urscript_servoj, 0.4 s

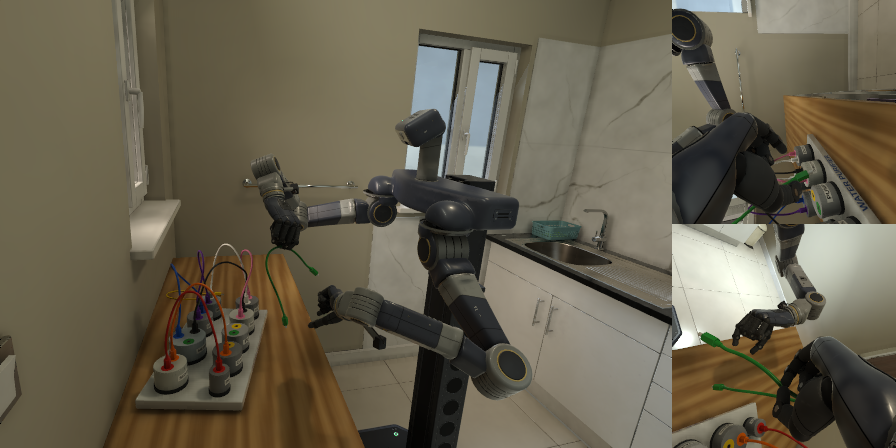R joints 10 85 -48 73 100 -100 -62, 460 41 1169, 21 15 -97, -57 82 0, 0, tips 18 39 106, 19 52 107, 6 45 63, -10 43 56, -22 42 51. L joints 89 53 -90 118 110 -69 -118, 373 128 1009, 61 -49 -62, 56 82 -11, 25, tips 15 -19 124, 15 -74 125, 6 -43 74, -10 -40 66, -21 -39 59. Torso joints 601. Base. Camera 589 989 1504, -27 -93 -26, -96 26 6
servoj([0.1685, 1.4882, -0.8295, 1.2793, 1.7419, -1.7368, -1.0855]) # right
rq_move(255) # right
set_thumb([0.018, 0.039, 0.106]) # right
set_index([0.019, 0.052, 0.107]) # right
set_middle([0.006, 0.045, 0.063]) # right
set_ring([-0.010, 0.043, 0.056]) # right
set_little([-0.022, 0.042, 0.051]) # right
servoj([1.5527, 0.9232, -1.5633, 2.0648, 1.9166, -1.2096, -2.0591]) # left
rq_move(190) # left
set_thumb([0.015, -0.019, 0.124]) # left
set_index([0.015, -0.074, 0.125]) # left
set_middle([0.006, -0.043, 0.074]) # left
set_ring([-0.010, -0.040, 0.066]) # left
set_little([-0.021, -0.039, 0.059]) # left
set_torso([0.601])
set_base([0.000, 0.000, 0.0000])

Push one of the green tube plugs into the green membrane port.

servoj([0.1685, 1.4891, -0.8288, 1.2802, 1.7428, -1.7372, -1.0838]) # right
set_thumb([0.022, 0.064, 0.086]) # right
set_index([0.025, 0.029, 0.087]) # right
set_middle([0.006, 0.044, 0.063]) # right
set_little([-0.021, 0.042, 0.051]) # right
servoj([1.3466, 1.0043, -1.4984, 2.1232, 1.7923, -1.0037, -1.6325]) # left
set_ring([-0.010, -0.040, 0.067]) # left
set_little([-0.021, -0.040, 0.059]) # left
set_base([0.000, 0.000, -0.0001])
